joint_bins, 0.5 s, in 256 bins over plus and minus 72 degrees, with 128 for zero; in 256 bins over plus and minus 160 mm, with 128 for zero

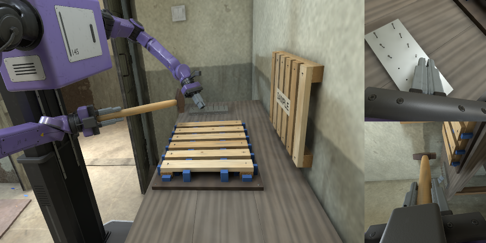R joints -20 48 100 128 87 -64 -156, 198 -8 949, 85 53 0, 7 -11 -99, 25. L joints 59 87 77 103 135 21 -85, 445 377 841, 49 -47 -73, -69 -72 0, 3. Torso joints 832. Base. Camera 554 -709 1193, -18 91 -36, 98 15 -10

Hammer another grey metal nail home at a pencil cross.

128 128 128 128 127 127 128 0 137 140 130 149 85 134 169 8 128 128 128 128
